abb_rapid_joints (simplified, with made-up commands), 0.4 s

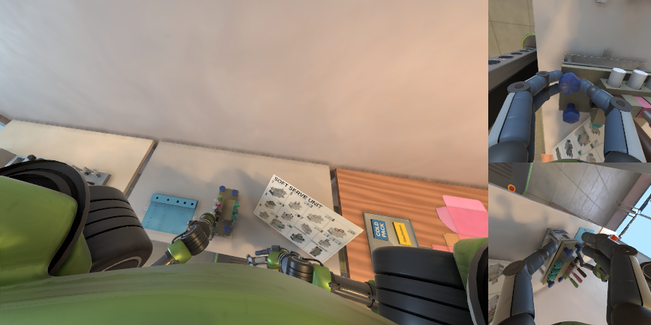R joints -85 -52 136 -17 -71 -27, 112 -29 194, -5 74 -67, -52 56 65, 37, tips 0 -28 146, 12 26 147, -12 26 146. L joints -38 -52 130 -31 -49 -127, 195 186 135, 0 0 -100, 100 1 0, 23, tips 0 21 145, 12 -19 146, -12 -19 146. Torso joints 791. Base. Camera 97 11 975, 50 8 -86, 16 -99 0
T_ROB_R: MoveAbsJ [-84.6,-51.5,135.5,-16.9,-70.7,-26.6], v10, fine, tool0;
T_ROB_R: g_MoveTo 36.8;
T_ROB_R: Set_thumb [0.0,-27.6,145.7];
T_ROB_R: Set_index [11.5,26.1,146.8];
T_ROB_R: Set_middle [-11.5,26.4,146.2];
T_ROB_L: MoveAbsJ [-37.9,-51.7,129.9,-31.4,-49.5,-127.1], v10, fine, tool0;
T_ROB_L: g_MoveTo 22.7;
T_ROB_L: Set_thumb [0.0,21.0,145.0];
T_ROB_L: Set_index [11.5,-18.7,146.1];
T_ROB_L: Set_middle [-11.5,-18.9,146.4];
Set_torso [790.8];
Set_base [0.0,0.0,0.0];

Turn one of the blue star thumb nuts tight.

T_ROB_R: g_MoveTo 36.6;
T_ROB_R: Set_thumb [0.0,-27.8,145.8];
T_ROB_R: Set_index [11.5,26.2,146.8];
T_ROB_R: Set_middle [-11.5,26.5,146.1];
T_ROB_L: MoveAbsJ [-38.1,-52.0,130.5,-31.2,-49.2,-127.8], v10, fine, tool0;
T_ROB_L: g_MoveTo 26.7;
T_ROB_L: Set_thumb [0.0,23.9,145.3];
T_ROB_L: Set_index [11.5,-21.3,146.3];
T_ROB_L: Set_middle [-11.5,-22.4,146.6];
Set_base [0.0,0.2,0.0];
